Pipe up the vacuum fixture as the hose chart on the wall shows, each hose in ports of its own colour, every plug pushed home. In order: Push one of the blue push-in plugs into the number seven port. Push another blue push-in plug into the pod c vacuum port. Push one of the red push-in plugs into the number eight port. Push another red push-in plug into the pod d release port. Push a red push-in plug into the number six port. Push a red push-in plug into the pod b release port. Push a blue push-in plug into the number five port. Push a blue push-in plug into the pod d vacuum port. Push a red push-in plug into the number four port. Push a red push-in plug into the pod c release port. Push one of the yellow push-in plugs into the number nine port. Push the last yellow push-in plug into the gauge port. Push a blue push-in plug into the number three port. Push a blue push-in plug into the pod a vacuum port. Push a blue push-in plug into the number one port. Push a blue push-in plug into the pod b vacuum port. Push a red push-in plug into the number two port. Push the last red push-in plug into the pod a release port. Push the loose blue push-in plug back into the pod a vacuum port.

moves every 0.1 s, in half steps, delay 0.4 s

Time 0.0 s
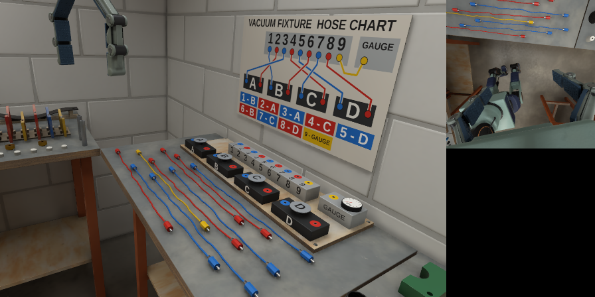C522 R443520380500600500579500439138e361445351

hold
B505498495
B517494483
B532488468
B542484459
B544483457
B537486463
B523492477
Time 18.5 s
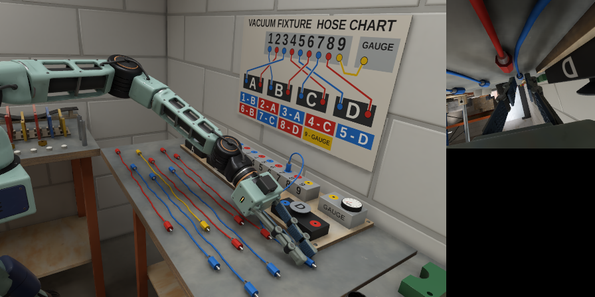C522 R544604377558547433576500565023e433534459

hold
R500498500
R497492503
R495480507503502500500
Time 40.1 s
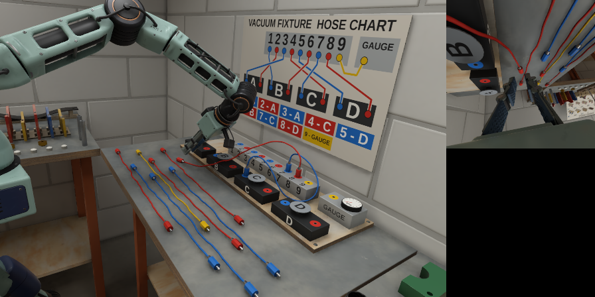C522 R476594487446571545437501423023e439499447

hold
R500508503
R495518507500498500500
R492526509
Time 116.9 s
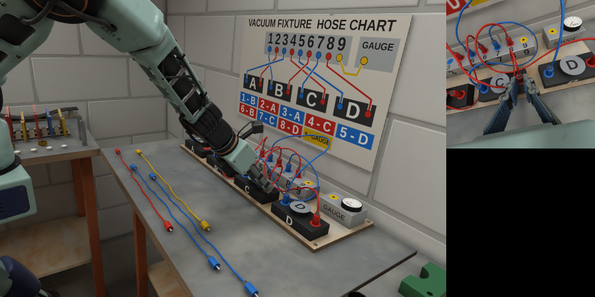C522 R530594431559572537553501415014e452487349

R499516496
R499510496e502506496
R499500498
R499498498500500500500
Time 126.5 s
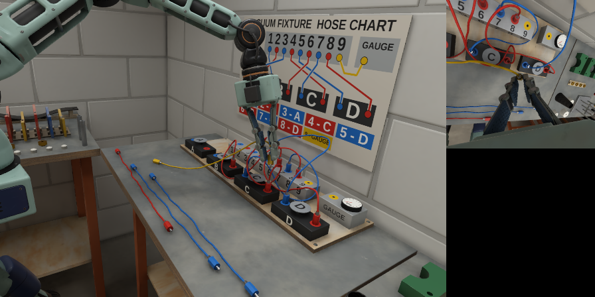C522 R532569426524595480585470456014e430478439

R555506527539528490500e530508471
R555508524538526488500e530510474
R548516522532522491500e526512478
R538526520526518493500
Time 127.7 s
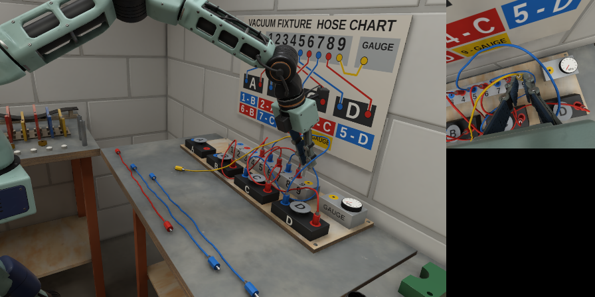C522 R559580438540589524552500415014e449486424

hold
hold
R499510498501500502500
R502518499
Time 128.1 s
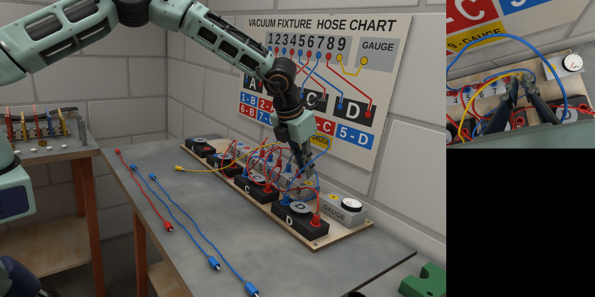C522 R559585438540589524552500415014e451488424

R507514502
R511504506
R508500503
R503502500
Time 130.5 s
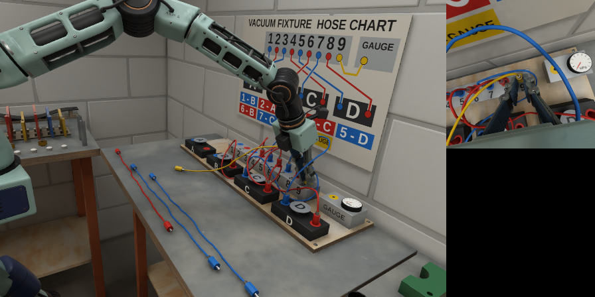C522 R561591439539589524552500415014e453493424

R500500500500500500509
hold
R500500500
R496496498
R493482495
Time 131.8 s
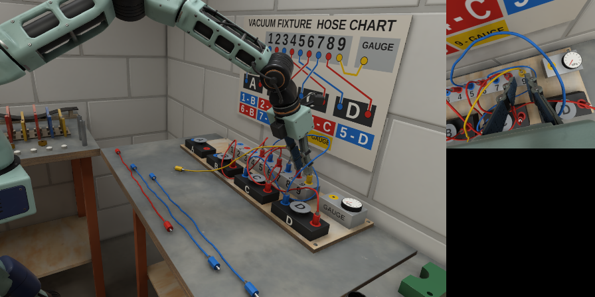C522 R555581438539589524552500415023e447484424

R479460494e475478495
R492482497e490490498
Re498498501
hold
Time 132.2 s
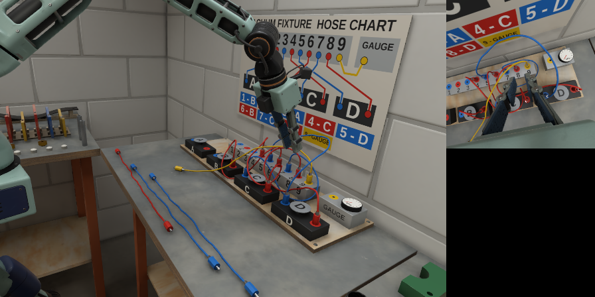C522 R546565438540588524552500415023e436471423

hold
R490502506501504504500
R475506514499508511500
R457512524499514520500
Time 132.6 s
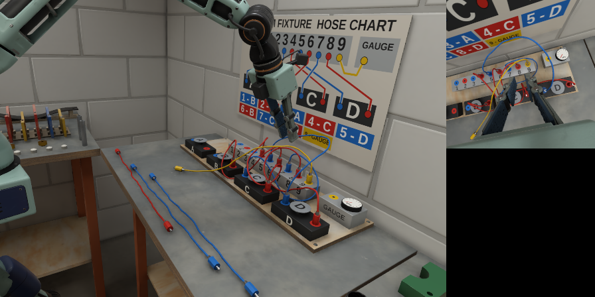C522 R543560437539589524552500415023e433468423

R442518534498520528500
R428522542497524537500
R420526545496528541500
R419532547497528542500e502534538
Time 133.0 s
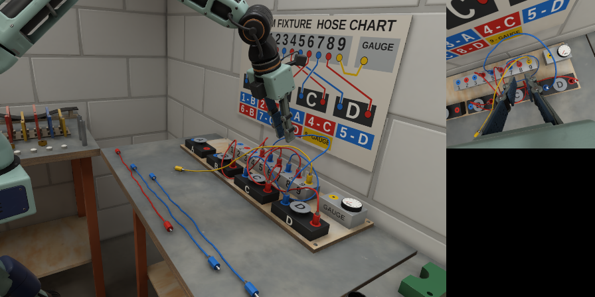C522 R540560439536590523550502413023e432468424

R417534548497530542500
R420538545497530542500
R419540544497528542500
R422542541497526542500
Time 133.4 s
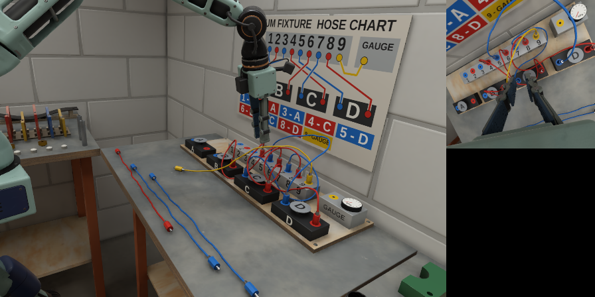C522 R525565447516597516531511406023e430472431

R425540541499526541500
R426540540499528541500
R425540539497528540500e517540517
R426544537497526540500e516542518
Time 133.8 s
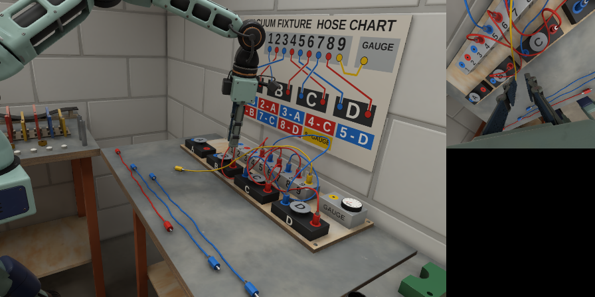C522 R508573457489598513505514401023e432479438

R431548536499526538500
R441548530499522533500
R453544522500516524500
R469532516499510514500
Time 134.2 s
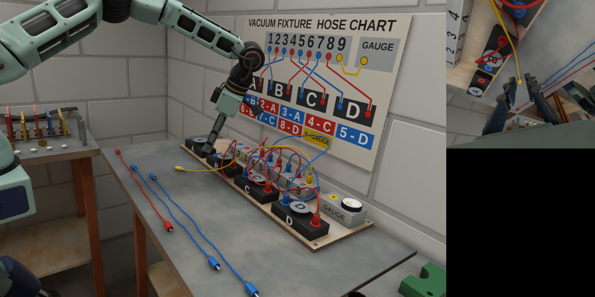C522 R491582466463591516481509402023e436487441

R481522511499506508500
R491512505
hold
hold
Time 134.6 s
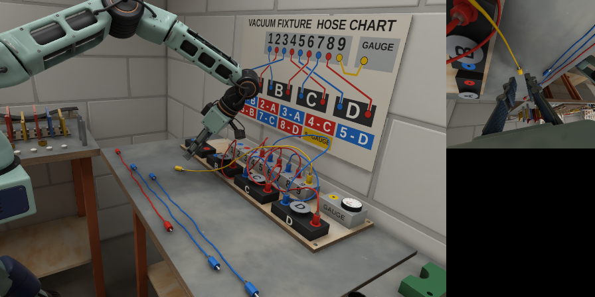C522 R478592473445581522464501407023e439495444

R496506501
R491516502
R490528504500498500500
R491532505
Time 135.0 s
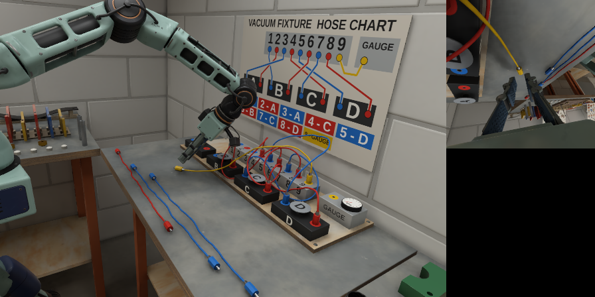C522 R475595474443578524461499408023e440497444

R491528505
R493522501
R496514501
R498508501
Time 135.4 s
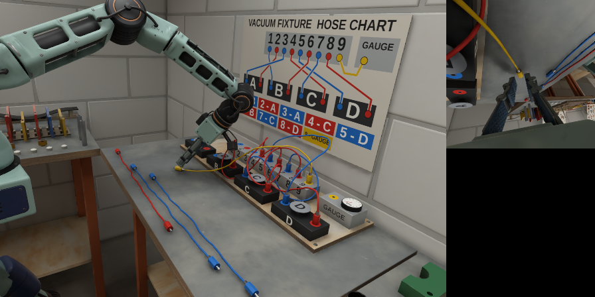C522 R474599475442578523462499407023e440498445

R498504501
R500502500
hold
R500500500500500500477
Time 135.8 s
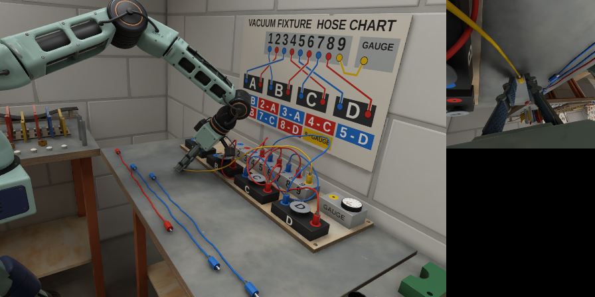C522 R472603475442578523462499408023e440501446

hold
hold
hold
hold
hold
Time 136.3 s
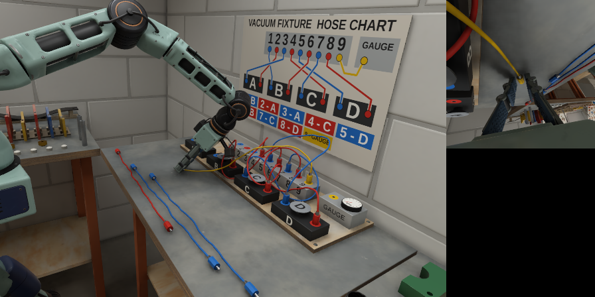C522 R472604475442578523462499407023e440501446

R502494499
R506486498502498499500e494496502
R512472495502498496500
R518458493501496492500
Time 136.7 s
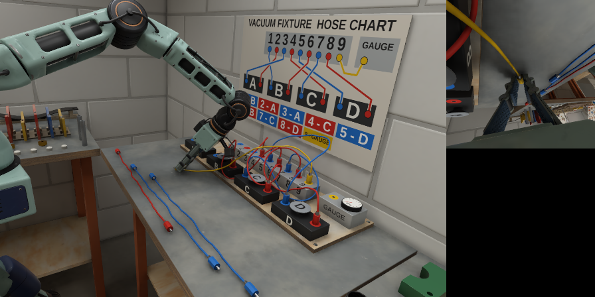C522 R472604475442578523462499407014e440501446

R531442487500494484500
R544432480500490479500
R557430471502488475500
R570428465503486470500
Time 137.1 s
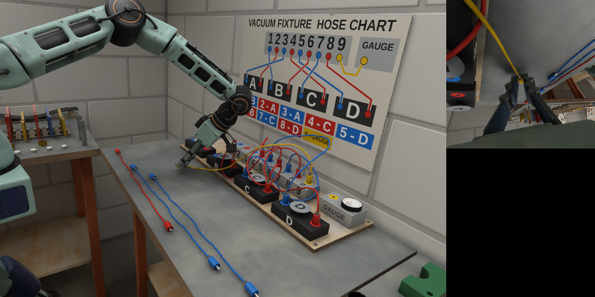C522 R474599475444580523463501407014e439499446

R578430462504484468500e486462481
R581436459502484466500
R581444459501486467500
R585450455502486466500
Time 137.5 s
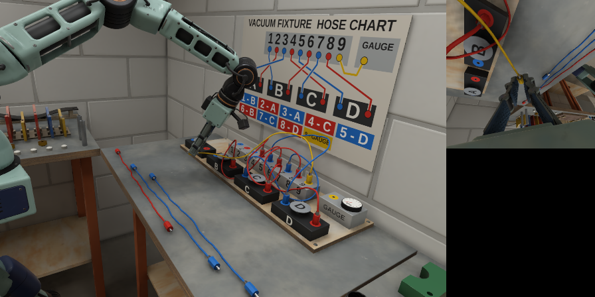C522 R485585470457588520471508405014e436489443

R588458452502486466500
R590464454502486466500
R591466453502486466500e507488481
R590468451504486465500e506488482
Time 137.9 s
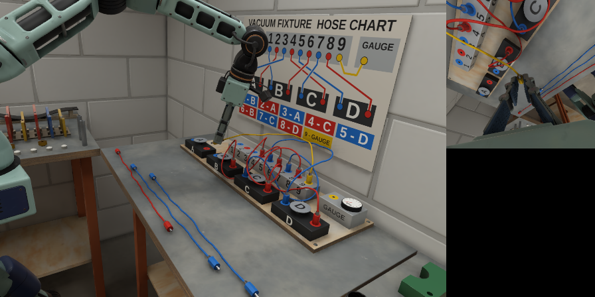C522 R502571460478596518485515402014e434482438

R588468452504484465500
R586468452502486466500
R587468451502486466500
R587470451504486465500
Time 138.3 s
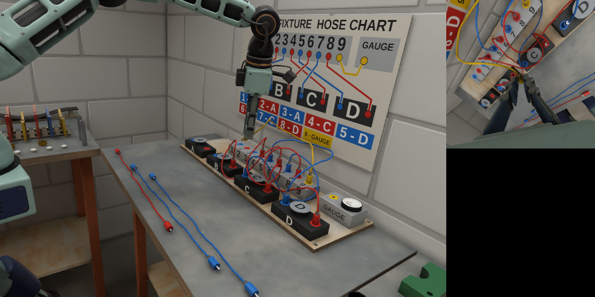C522 R522563450500598519501519402014e436478433

R587472451504486465500
R587472451504486465500
R584478451502486466500e524504466
R583488452502486466500e525508465
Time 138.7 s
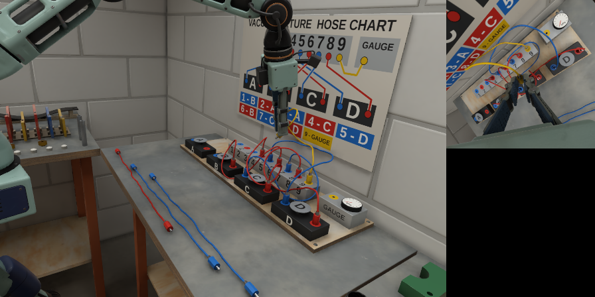C522 R542556439522595523518519403014e439476426

R572512458504486465500e524506463
R555542466505486466500
R533568477504488468500
R515588487502488469500
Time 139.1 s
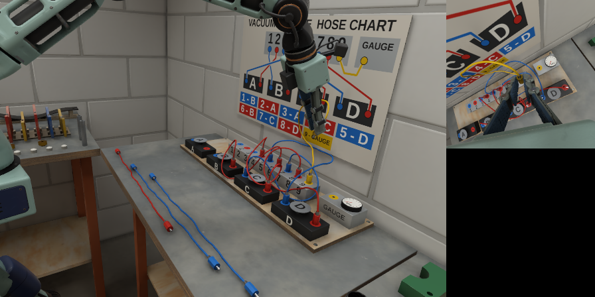C522 R560551428542586528533515407014e444476418

R503598492502488472500
R498594494502490477500e529524467
R497582497501494486500
R498566501501496492500
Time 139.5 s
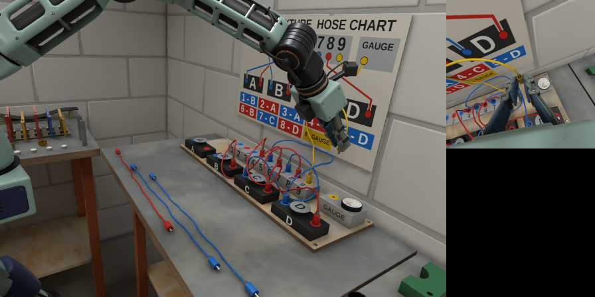C522 R571561421559573536545507411014e449477410

R497544500500498494500
R497528500
R498514501
hold
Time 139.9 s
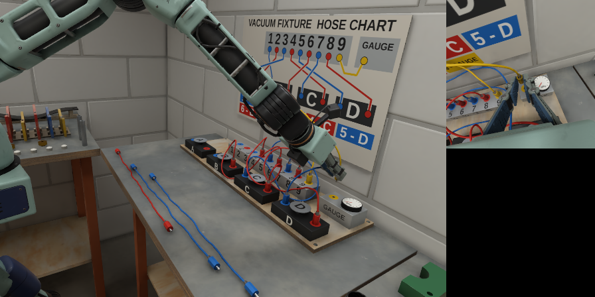C522 R571580420566563541552501414014e455482403

hold
hold
hold
R500502500
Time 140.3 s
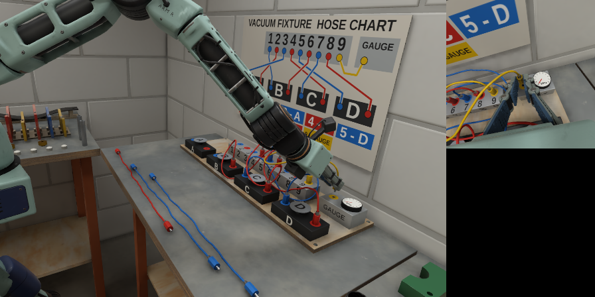C522 R571585420567562541552500415014e458486402

R498512501
R498522501501500502500
R501522502
R502520499
R500520500498500501500
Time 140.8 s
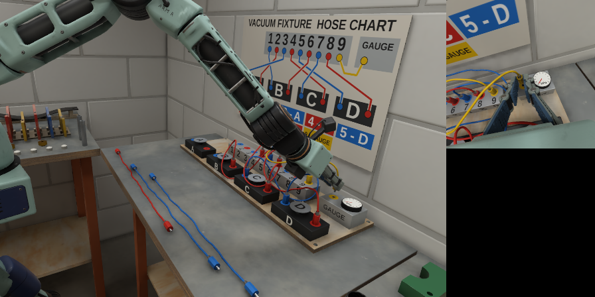C522 R571585420567562541552500415014e458486402

R500526500497500503500
R500532500497500505500
R500538500
R499538498
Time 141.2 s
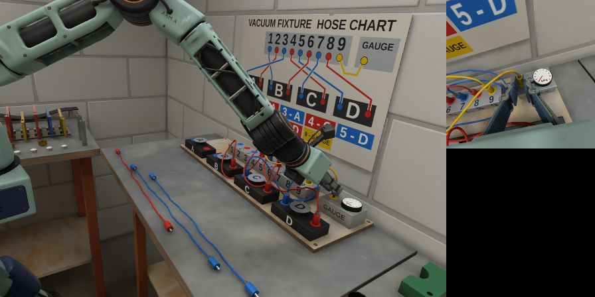C522 R571589420567562542552501415014e459488402

R497528500
R496516498
R496506498498500504500
R497500500498500501500
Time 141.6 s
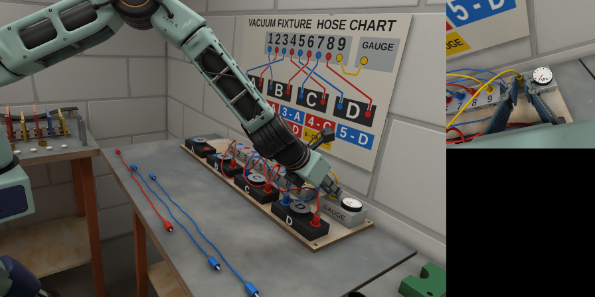C522 R572591421567562542552501415015e460490402

R497496500500500500500
R497494500
hold
hold
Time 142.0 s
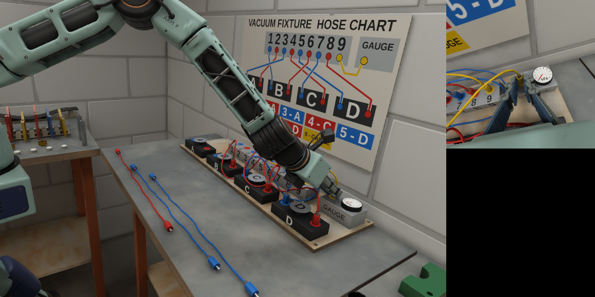C522 R572591420567562541552501415014e460490402

hold
R500498500
hold
hold
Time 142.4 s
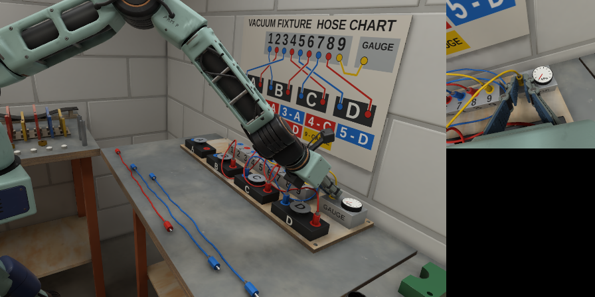C522 R571591420567562541552501415014e460489402

hold
R500498500500500500510
R500498500500500500509
hold
R499502498
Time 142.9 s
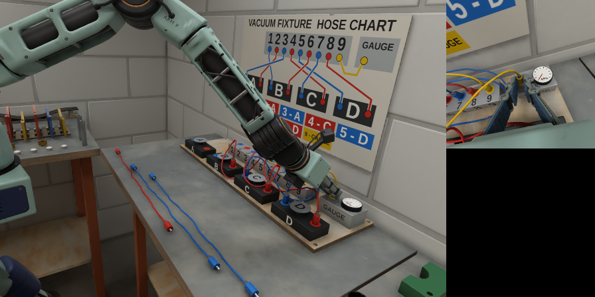C522 R571591420567562541552501415014e460490402

R496498498
R490490495
R482482489
R476474478
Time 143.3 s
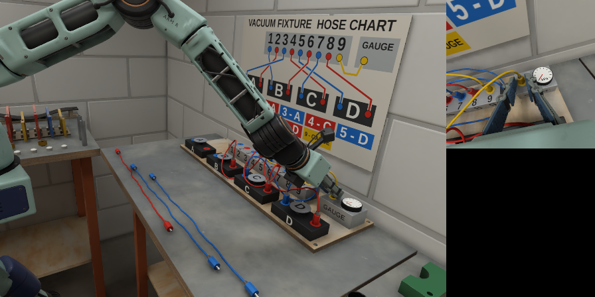C522 R572591421567562541552501415023e460489402

R474470470
R476466457
R476464452
R467460452
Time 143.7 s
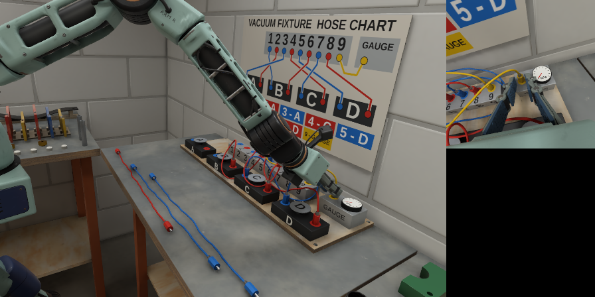C522 R569589419567562541552501415023e458487402

R458454454
R455452457
R456454461
R465464472
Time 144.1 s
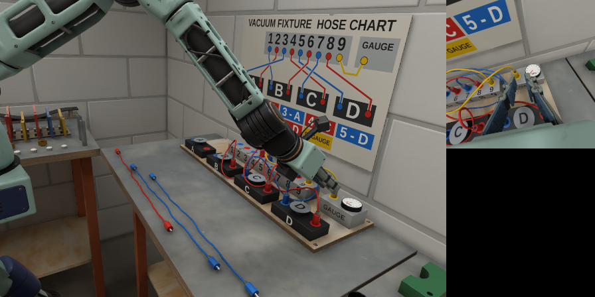C522 R564581411567562541552501415023e454479398

R477478483
R492492491
hold
hold
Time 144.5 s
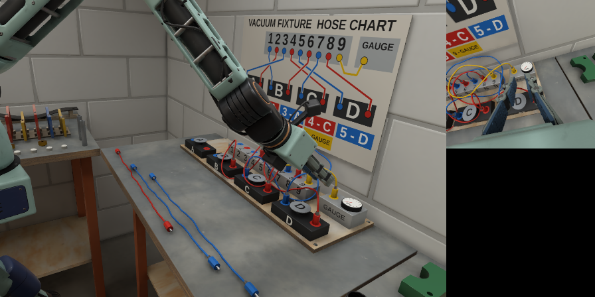C522 R554571401567562541552500415023e446469394

hold
hold
hold
R491502505501502504500
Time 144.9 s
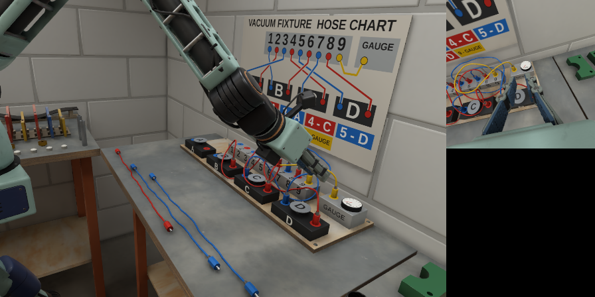C522 R551568399567562541552501415023e443466393

R481504511502506511500
R467506520504510520500
R454510529508514530500
R441514536509518537500
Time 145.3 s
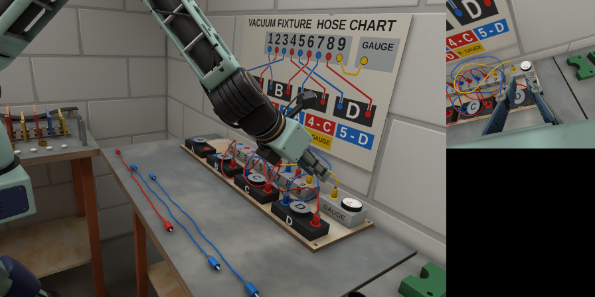C522 R551568399567562541552501415023e443466393

R435516541510518542500
R433516542511518543500
R433518539510520545500
R430520542511522546500
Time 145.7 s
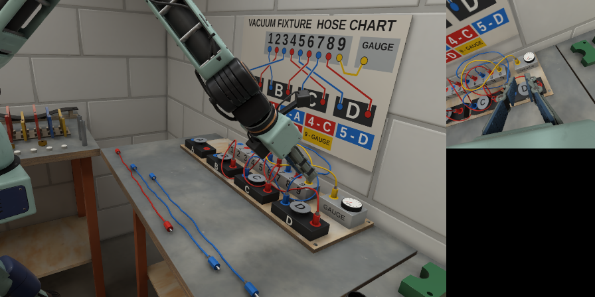C522 R544570403560570539545511411023e439463395

R429520543511522546500
R430520542509520547500e502512536
R432520541511518546500e508518533
R432522541511520546500
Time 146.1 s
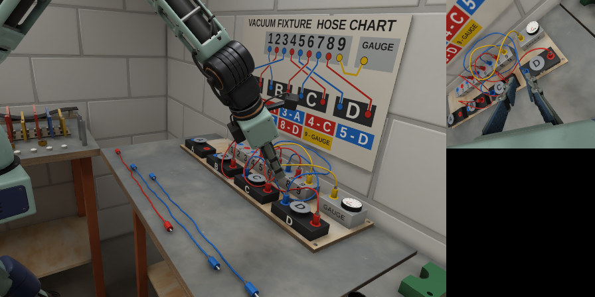C522 R530573411541583537525529408023e434461402

R433522539511520546500
R435520538511518543500
R436520539510518542500
R436520537510518542500
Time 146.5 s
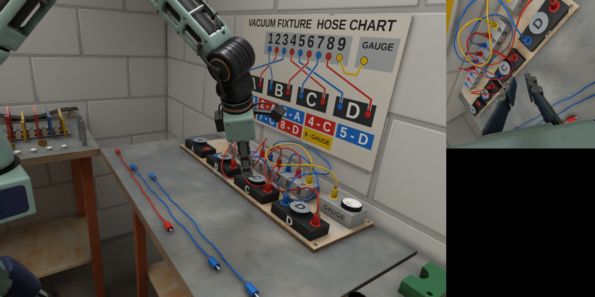C522 R515577420517590540498541409023e434462409

R436522537510518542500
R437522534511520540500
R435522535513520542500
R435522535511520543500e528530510
